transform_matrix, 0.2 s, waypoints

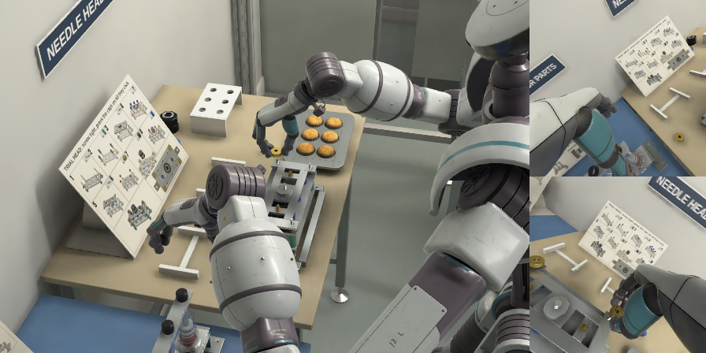R 580 -242 162, 1 0 -100, 98 19 1, 19, tips 20 36 153, 34 76 155, 8 75 154. L 577 253 264, 0 1 -100, -100 7 0, 119, tips 22 14 152, 30 -130 153, 6 -130 155. Base. Camera 41 1201 1349, 28 -72 -64, -94 -35 -3
right matrix: -0.193 0.981 0.011 0.580 0.981 0.193 -0.005 -0.242 -0.007 0.010 -1.000 0.162; gripper: 0.019; thumb: 0.020 0.036 0.153; index: 0.034 0.076 0.155; middle: 0.008 0.075 0.154
left matrix: -0.066 -0.998 0.002 0.577 -0.998 0.066 0.009 0.253 -0.009 -0.001 -1.000 0.264; gripper: 0.119; thumb: 0.022 0.014 0.152; index: 0.030 -0.130 0.153; middle: 0.006 -0.130 0.155
base: 0.000 0.000 0.000

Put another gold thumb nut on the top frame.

right matrix: -0.193 0.981 0.011 0.577 0.981 0.194 -0.005 -0.242 -0.007 0.010 -1.000 0.158; gripper: 0.004; thumb: 0.023 0.052 0.149; index: 0.032 0.067 0.153; middle: 0.008 0.070 0.152
left index: 0.030 -0.130 0.154; middle: 0.006 -0.131 0.155
